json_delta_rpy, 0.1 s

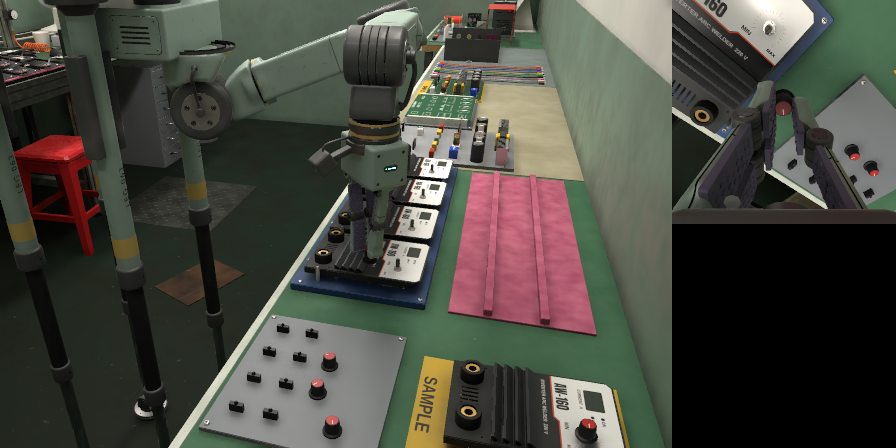R 604 -272 902, 0 0 -100, 66 -75 0, 13. Base. Camera 735 -927 1264, -24 86 -45, 96 26 0

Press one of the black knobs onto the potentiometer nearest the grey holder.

{"arm": {"position": {"x": 6.9, "y": 10.8, "z": -0.3}, "rotation": {"roll": -0.3, "pitch": -0.1, "yaw": 10.1}, "grip": 0.07}}
